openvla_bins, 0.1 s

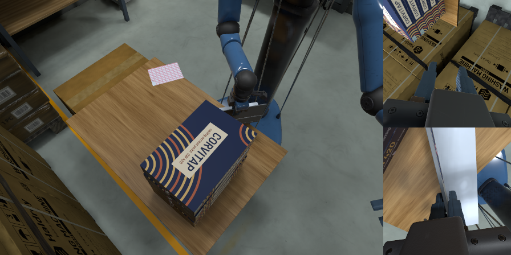R 193 -71 1065, 0 43 90, -17 -89 42, 9. L 460 207 585, -77 40 51, 50 87 7, 36. Base. Camera 1694, -1 -50 -86

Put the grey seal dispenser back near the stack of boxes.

132 135 125 128 139 147 0 128 128 128 128 128 128 98 128 128 128
